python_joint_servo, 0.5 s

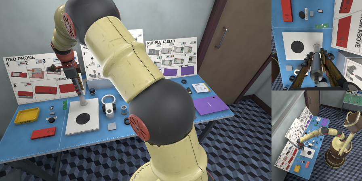R joints -35 32 20 70 0 58 115, 604 399 137, -1 0 -100, 99 16 -1, 29. Torso joints 181. Base. Camera -13 137 695, 72 -9 -69, -11 -99 1
arm.servo_j([-0.605, 0.563, 0.350, 1.222, 0.003, 1.008, 2.011])
arm.gripper.move(0.029)
torso.move(0.181)
base.move(0.000, 0.000, 0.000)

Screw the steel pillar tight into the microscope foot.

arm.servo_j([-0.605, 0.565, 0.349, 1.219, 0.002, 1.013, 1.881])
arm.gripper.move(0.040)
